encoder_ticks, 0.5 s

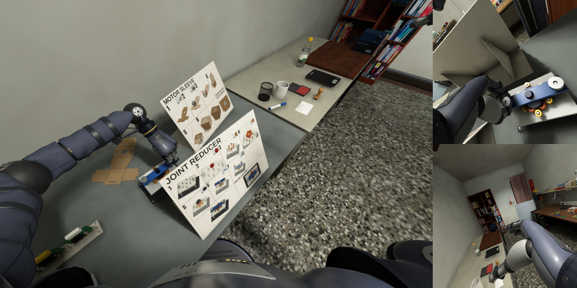R joints 45 87 -4 131 35 -93 120, 472 -469 583, 91 -5 -40, 8 -95 31, 96, tips 15 -12 123, 21 106 124, 4 106 125, -13 107 122, -28 104 102. L joints 61 41 -71 81 106 -85 -92, 487 173 102, 1 -1 -100, 60 80 0, 15, tips 15 -33 124, 24 -65 125, 4 -61 124, -10 -43 56, -22 -42 51. Torso joints 672. Base. Camera 128 -6 654, 62 -4 -79, -6 -100 0
2558,3039,1999,3543,2451,993,3411,96,15,-12,123,21,106,124,4,106,125,-13,107,122,-28,104,102,2739,2510,1239,2974,3252,1077,999,15,15,-33,124,24,-65,125,4,-61,124,-10,-43,56,-22,-42,51,672,0,0,2048

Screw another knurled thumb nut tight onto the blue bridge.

2545,3054,2004,3543,2457,1003,3423,96,15,-12,123,21,106,124,4,106,125,-13,107,122,-28,104,102,2742,2499,1235,2967,3248,1069,1004,9,15,-32,124,24,-66,125,4,-61,124,-10,-42,56,-21,-41,51,672,0,0,2049
